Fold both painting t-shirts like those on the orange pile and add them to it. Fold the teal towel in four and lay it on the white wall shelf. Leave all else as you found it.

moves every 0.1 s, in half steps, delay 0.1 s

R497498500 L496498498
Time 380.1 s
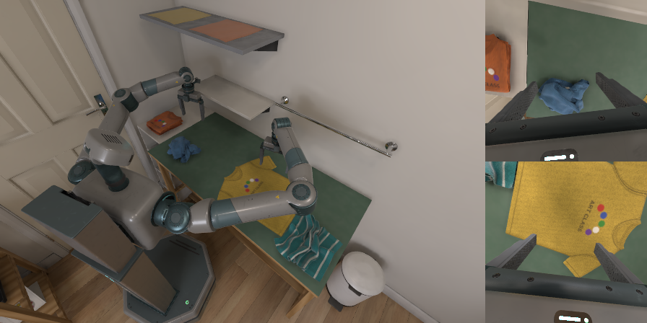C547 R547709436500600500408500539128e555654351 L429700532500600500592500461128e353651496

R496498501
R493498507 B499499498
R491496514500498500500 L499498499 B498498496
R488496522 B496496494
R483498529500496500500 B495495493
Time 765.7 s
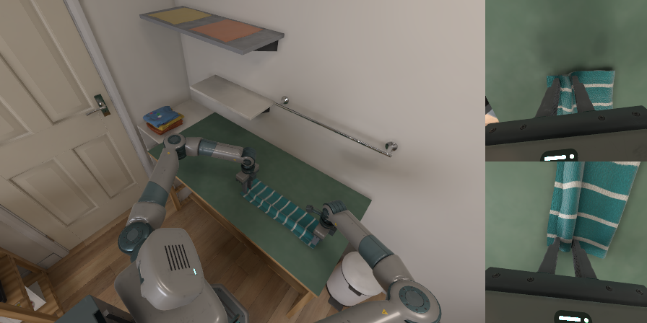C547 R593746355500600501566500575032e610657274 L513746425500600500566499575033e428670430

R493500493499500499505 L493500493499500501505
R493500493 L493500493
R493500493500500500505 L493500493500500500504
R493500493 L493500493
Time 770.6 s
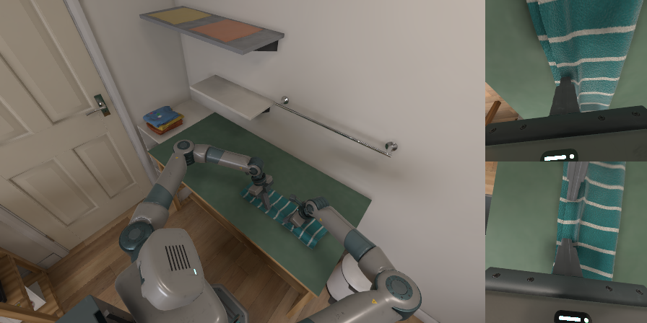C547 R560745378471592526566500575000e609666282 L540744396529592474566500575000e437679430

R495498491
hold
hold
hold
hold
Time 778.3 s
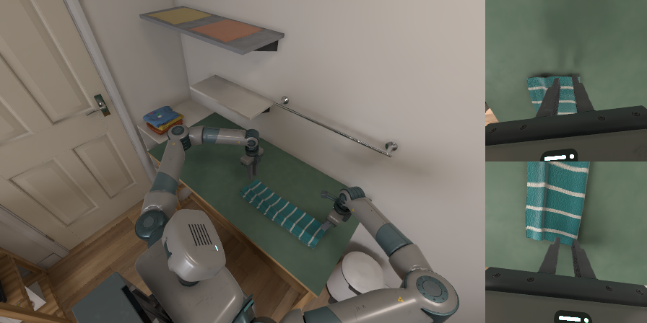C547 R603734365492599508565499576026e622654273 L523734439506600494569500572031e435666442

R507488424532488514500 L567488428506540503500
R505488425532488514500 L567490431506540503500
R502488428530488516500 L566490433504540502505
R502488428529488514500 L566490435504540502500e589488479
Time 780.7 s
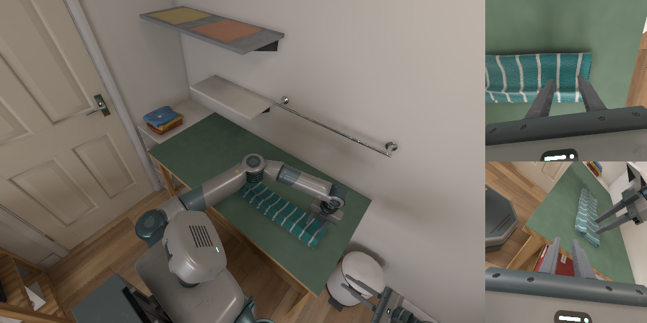C547 R607731309445547569547449572026e603682189 L595738365493600505580508440051e521669390

L521508473
hold
hold
hold
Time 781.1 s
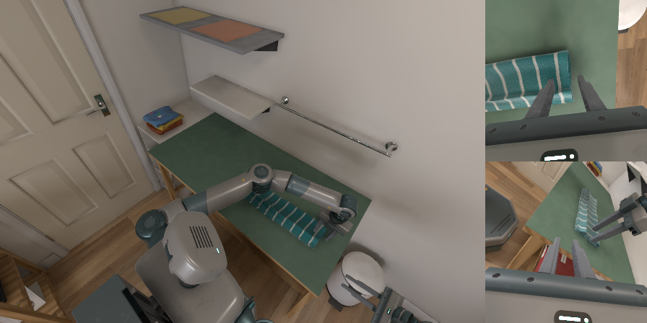C547 R607731309445547569547449572026e603682189 L599740360494600505575508434051e523670386

L496514501
L494530503
L494538505
L496532504
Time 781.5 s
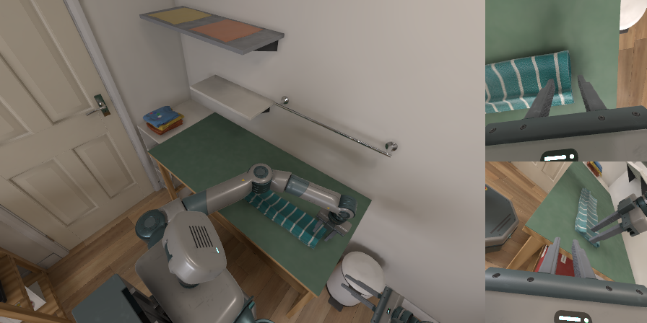C547 R607731309445547569547449572026e603682189 L599743360494600505575508434051e523672387

L499520501
L497512500
hold
L497504500500500500495
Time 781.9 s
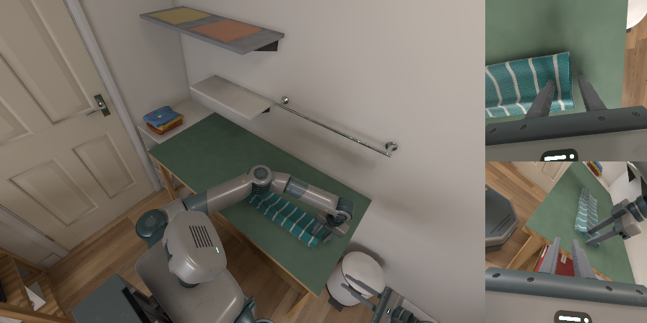C547 R607730309445547569547449572026e603682189 L599747361494600505575508434051e523674387

L496504501
L493502501500500500493
L491502502501500501500
L491502502501500501493
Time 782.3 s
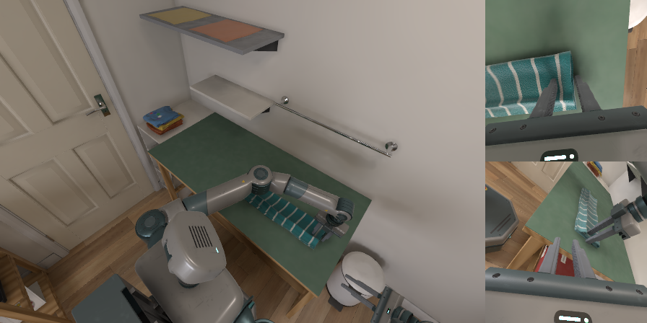C547 R607731309445547569547449572026e603682189 L598747361493600506575509434040e523674387

L491502505501500501500
L491504505501500501494
L490502507503500503500
L490504507503500503494
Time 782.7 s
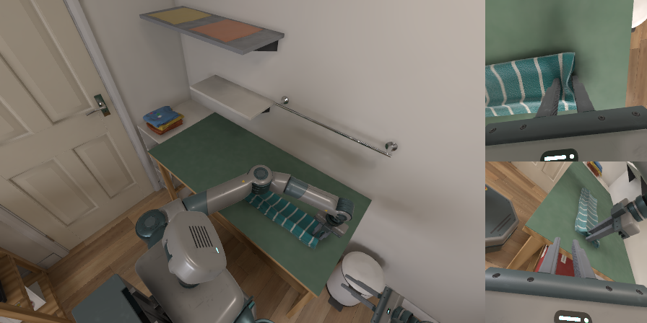C547 R607731309445547569547449572026e603682189 L597747362492599507575511434027e523674387

L490502507504500504500
L488504505504500504494
L488502505505500506500
L490502507505500506496
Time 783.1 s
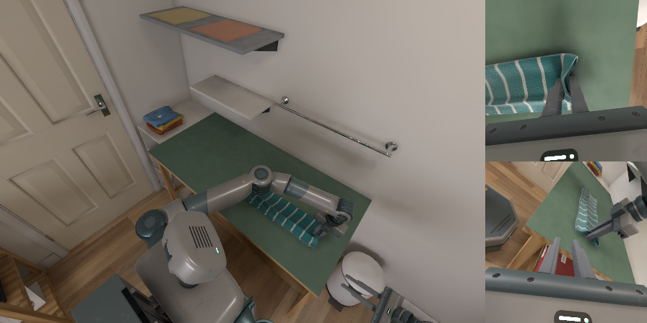C547 R607731309445547569547449572026e603682189 L596747363489599510574514434015e523673386

L490502507
L491502505501500501494
L491502505500500500494
L491502505
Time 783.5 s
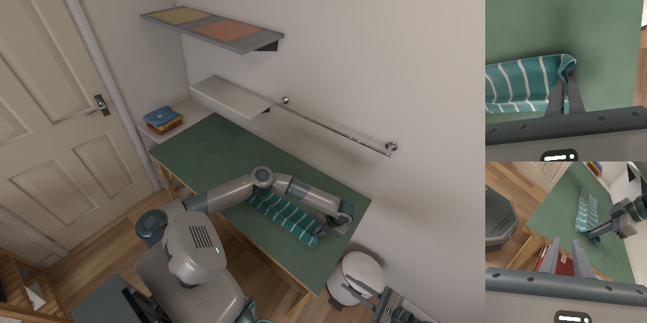C547 R607731309445547569547449572026e603682189 L595747363487599512574517435009e524673386

L491502505
hold
hold
hold
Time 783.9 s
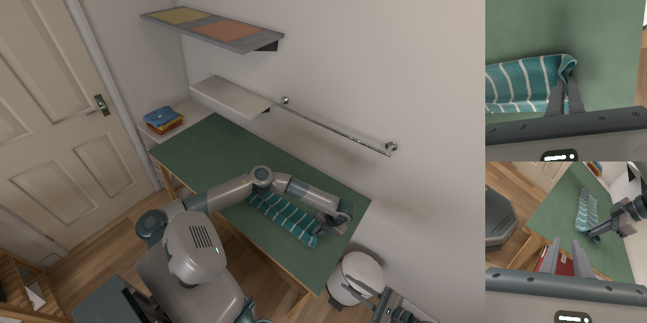C547 R607731309445547569547449572026e603682189 L595747364488599511574517435008e523673386

L490486504
L485470508497500497500
L481456512495500494500
L479452516492500491500
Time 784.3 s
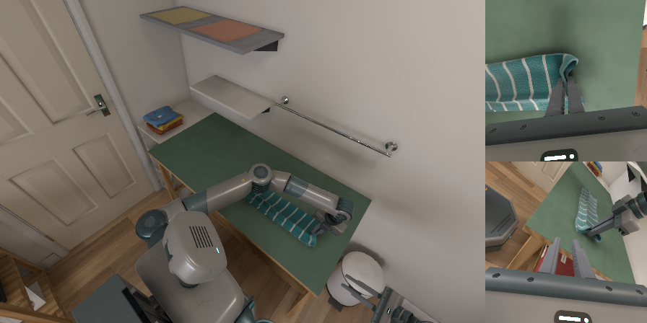C547 R607731309445547569547449572026e603682189 L593743365489599510574515434007e521670390

L478450514492500491500
L478450517492498491500
L478450517491498490500
L478452517491500490500
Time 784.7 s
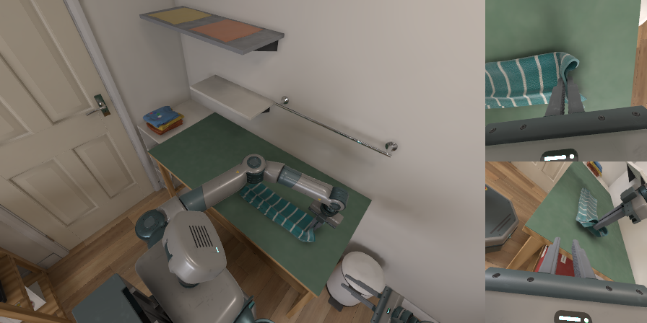C547 R607730309445547569547449572026e603682189 L590735368495600505575508434007e515666398

L474456518489500491500
L472458520489500491500
L470460524491500490500
L470460524491500490500
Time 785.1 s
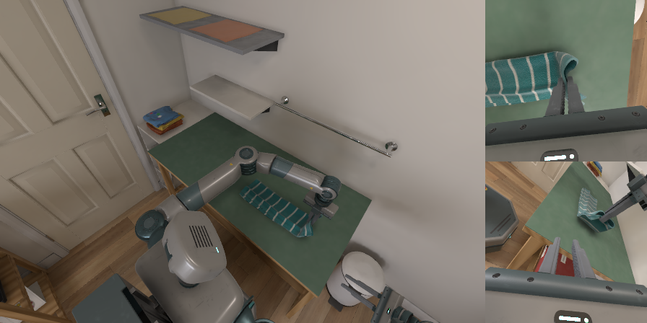C547 R607731309445547569547449572026e603682189 L586728371501600499575499434007e507663407

L470462524491500490500
L472462523489500488500
L469462523489500488500
L471462521491500490500
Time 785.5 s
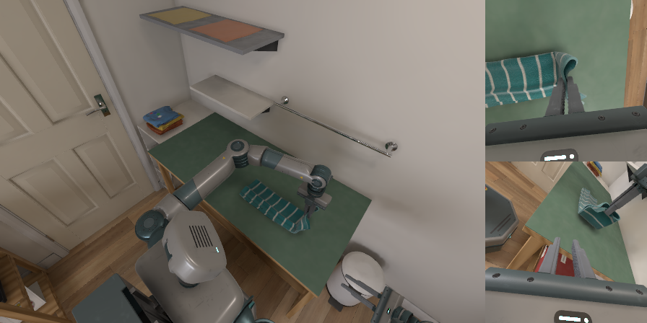C547 R607731309445547569547449572026e603682189 L581721375508600494575490434007e499662415

L479472516
hold
hold
hold
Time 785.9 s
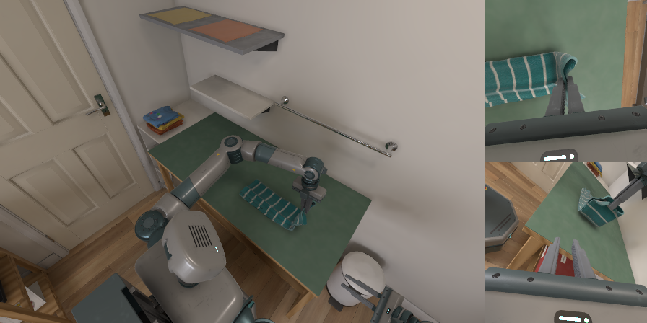C547 R607731309445547569547449572026e603682189 L579718378510599491574487434007e495661418

L496498498499500499500
hold
hold
hold
